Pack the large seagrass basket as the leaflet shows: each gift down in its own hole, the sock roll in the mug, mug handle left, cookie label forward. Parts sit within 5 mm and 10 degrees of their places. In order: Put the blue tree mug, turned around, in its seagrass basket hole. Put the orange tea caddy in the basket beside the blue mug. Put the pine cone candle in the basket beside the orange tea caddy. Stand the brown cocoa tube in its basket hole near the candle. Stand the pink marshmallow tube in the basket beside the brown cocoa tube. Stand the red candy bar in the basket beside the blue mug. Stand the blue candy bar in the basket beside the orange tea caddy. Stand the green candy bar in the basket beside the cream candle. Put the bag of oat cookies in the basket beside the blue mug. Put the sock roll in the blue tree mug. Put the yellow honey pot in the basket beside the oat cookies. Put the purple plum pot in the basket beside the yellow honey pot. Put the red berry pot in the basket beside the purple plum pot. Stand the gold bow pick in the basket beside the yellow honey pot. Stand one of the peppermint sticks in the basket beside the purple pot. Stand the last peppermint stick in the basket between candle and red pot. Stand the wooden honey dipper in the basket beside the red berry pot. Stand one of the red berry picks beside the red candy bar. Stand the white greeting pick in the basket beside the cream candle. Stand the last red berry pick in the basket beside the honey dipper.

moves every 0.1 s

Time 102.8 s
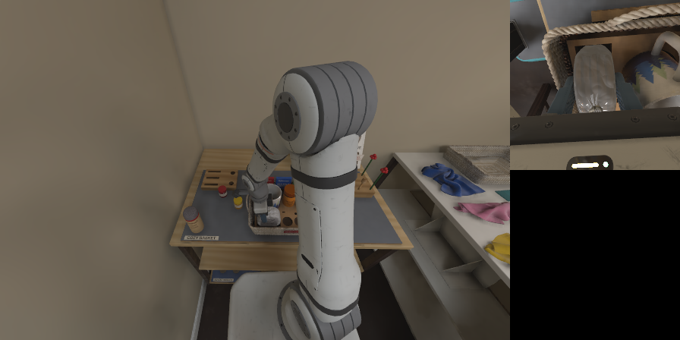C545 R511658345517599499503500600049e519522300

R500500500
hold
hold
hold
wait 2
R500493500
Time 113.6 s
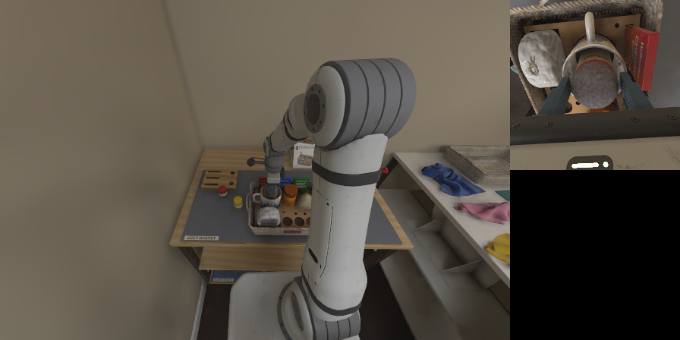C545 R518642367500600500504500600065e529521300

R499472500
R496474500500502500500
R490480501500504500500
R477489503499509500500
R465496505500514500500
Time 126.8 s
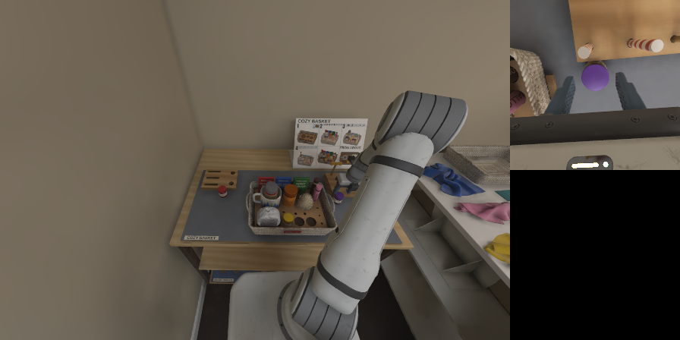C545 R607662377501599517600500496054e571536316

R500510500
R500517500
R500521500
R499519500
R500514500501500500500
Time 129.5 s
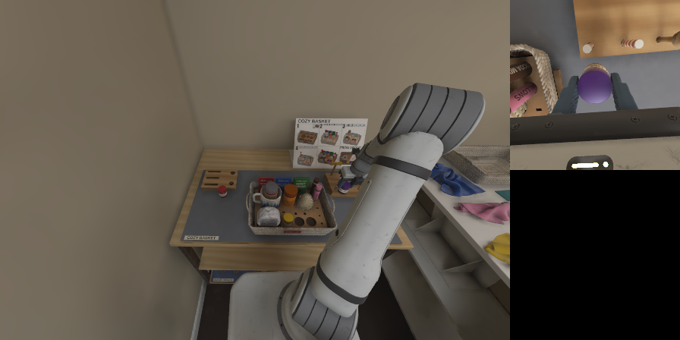C545 R607649377501598518600500496041e568532311

R500461500
R498472498500499500500
R495482494500497500500
R485489484500491500500
R474492473500486500500
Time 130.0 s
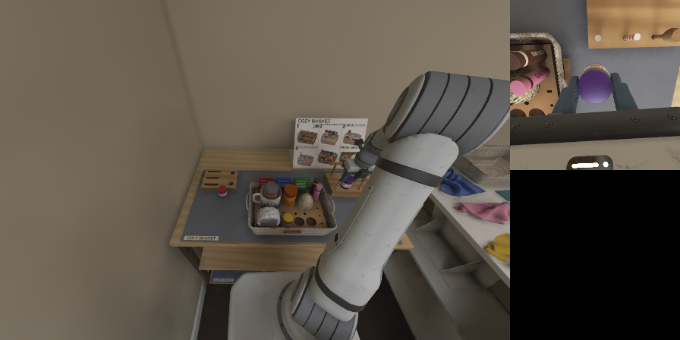C545 R602638373499598518600500505041e562526302

R464495466500481500500
R457498464499478501500
R453500465499477501500
R451500466499477500500
R449501468500477500500
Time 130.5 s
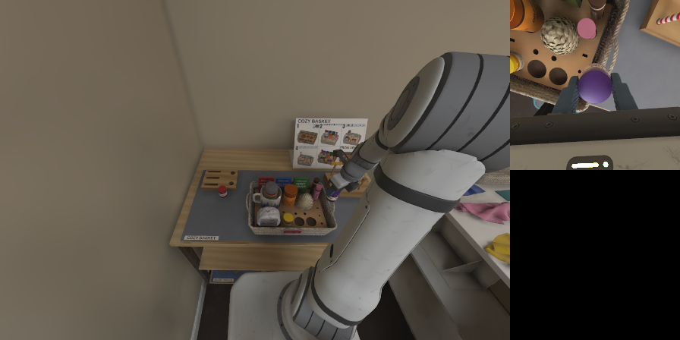C545 R578638355493598516590499543041e550518288

R448502471500477501500
R448505474500477501500
R448509477499478501500
R454518482499481501500
R464526488500485501500
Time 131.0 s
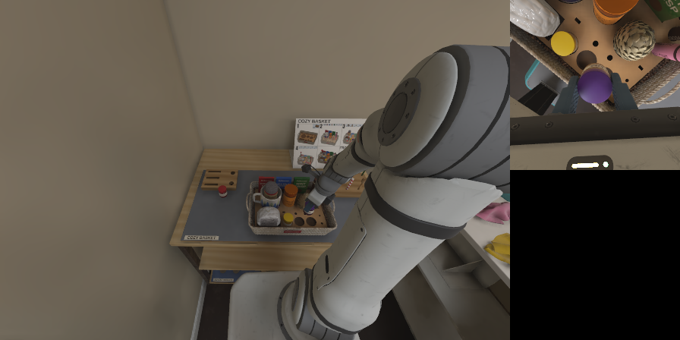C544 R554642344488598512570500572041e541515280

R479532494500492500500
R491532498500497500500
R498526500
R500518500
R500509499
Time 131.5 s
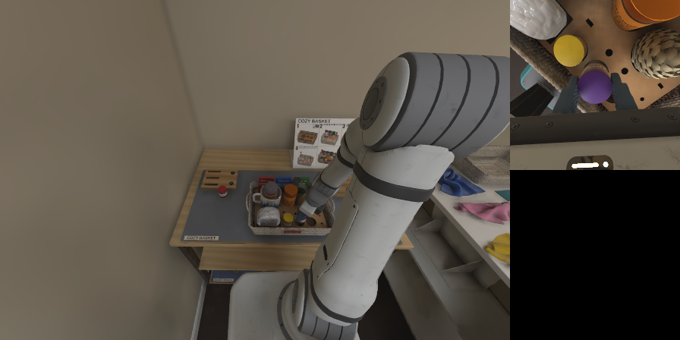C545 R549656343486598511564500577041e544518292

R500503499
hold
hold
R500503501
R500507502
R500509501
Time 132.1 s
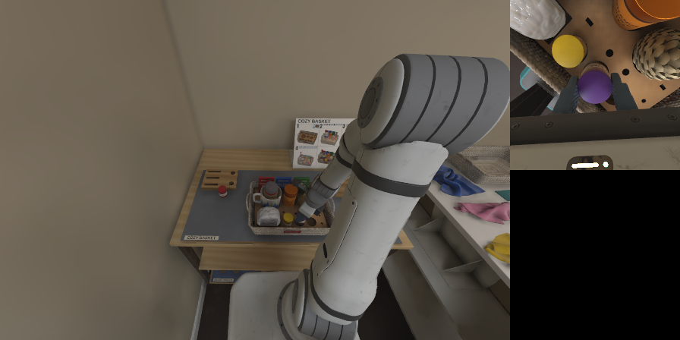C545 R549659343487598511564500577041e544519295

R499508500
R499507500
R500507500
R500508500
R500507500
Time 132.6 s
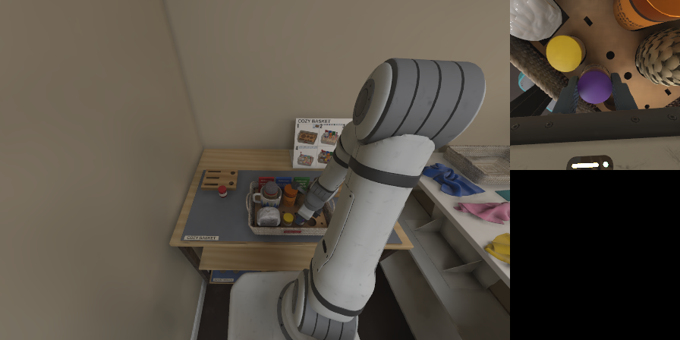C545 R548663343486598511564500577041e546521300

R500507500
R500506500
hold
hold
hold
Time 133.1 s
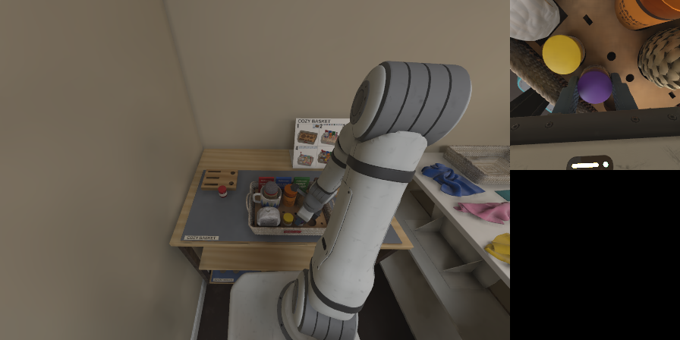C545 R548666343486598511564500577041e547522303

R500500500500500500510
hold
hold
hold
hold
hold
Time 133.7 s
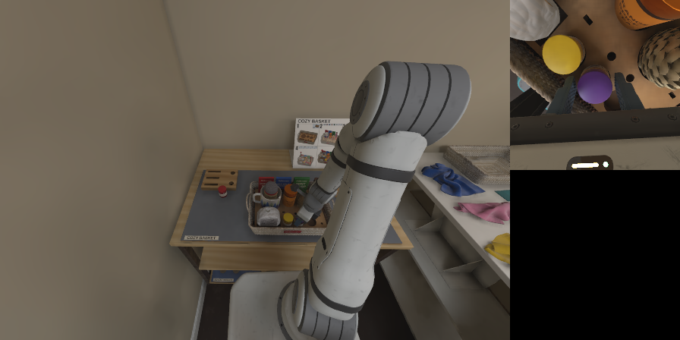C545 R548666343486598511564500577051e547522303

R500493500
R500485500
R500476500
R498470500
R488466498500503500500
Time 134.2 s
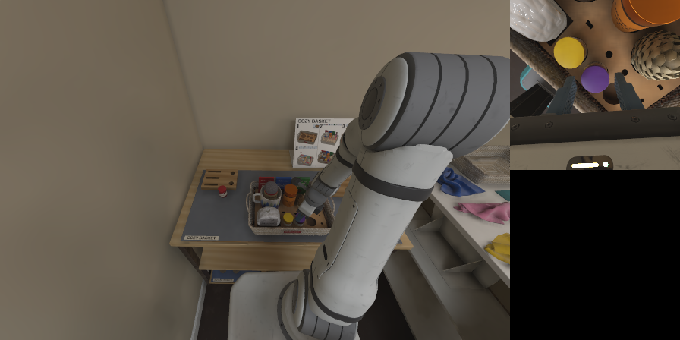C545 R548656343487598511564500577051e543518293

R476466496499505499515
R462471496499508499500
R453477499499511499500
R448484502498512499500
R445489505498513499500
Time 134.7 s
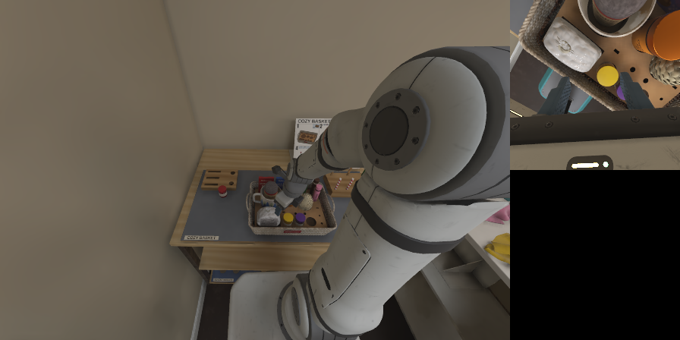C544 R526642343492599511577499564066e535514276

R444494509498514499500
R445497512498514499500
R446501516498514500500
R447504520497514500500
R448508524497515500500
